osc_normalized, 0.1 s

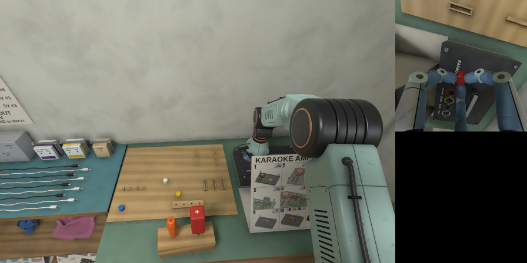R 590 -40 109, 0 -1 -100, 97 -24 1, 16, tips 0 -17 133, 14 7 132, -13 7 132. Base. Camera 55 208 762, 75 -1 -66, -2 -100 0

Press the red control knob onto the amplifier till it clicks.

[-0.005, -0.136, -0.006, 0.005, 0.001, 0.008, 0.99, 0.000, 0.000, 0.000, 0.000, 0.000, 0.000, 0.000, 0.000, 0.000, 0.000, 0.000, 0.000]
